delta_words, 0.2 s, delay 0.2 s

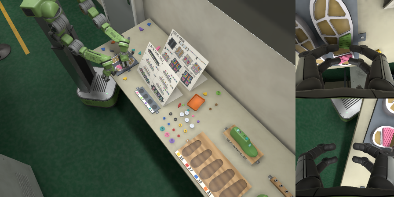R -437 1525 1047, -15 98 13, 66 0 76, 36, tips 18 -27 131, 18 26 131, -18 26 130, -18 -26 131. L -333 1554 1179, -18 98 -8, 38 0 -92, 22, tips 18 17 131, 18 -21 131, -18 -17 131, -18 17 131. Base. Camera 1593, -7 88 48, 100 8 0

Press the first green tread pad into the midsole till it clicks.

R right 0 close 1t500501501i500500500m500500501 L down 1 tipaway 0 close 12t500495500i500508500m500507500r500493500
